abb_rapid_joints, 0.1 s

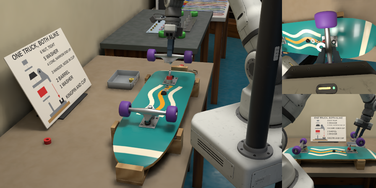R joints 1 38 90 12 66 -58, 600 34 1006, -23 20 -95, 73 -61 -30, 20. Torso joints 553. Base. Camera -651 718 1489, 83 -36 -43, -41 -91 -3
MoveAbsJ [1.0,37.9,89.8,12.3,66.5,-57.8], vmax, fine, tool0;
g_MoveTo 20.0;
Set_torso [553.1];
Set_base [0.0,0.0,0.0];

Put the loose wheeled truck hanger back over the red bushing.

MoveAbsJ [1.2,38.1,91.6,12.5,64.7,-58.3], vmax, fine, tool0;
g_MoveTo 0.1;
